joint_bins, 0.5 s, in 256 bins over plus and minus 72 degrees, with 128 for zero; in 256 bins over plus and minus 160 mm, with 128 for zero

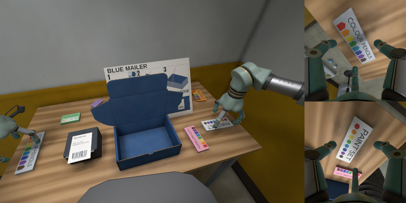R joints 90 63 -95 100 -123 103 -1, 475 -391 843, 0 0 -100, -100 -8 0, 101, tips 0 -59 147, 51 29 147, -51 29 147. L joints 98 73 -105 95 -119 99 -87, 445 485 844, 0 0 -100, 20 -98 0, 101, tips 0 59 147, 51 -29 147, -51 -29 147. Torso joints 282. Base. Camera 108 -10 1325, 74 -9 -67, -12 -99 0

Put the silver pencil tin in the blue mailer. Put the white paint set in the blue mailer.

120 127 128 126 127 120 131 166 128 132 128 123 126 128 132 126 128 119 127 128 126 130 118 132 168 128 124 128 124 131 128 132 131 128 128 128 128 128
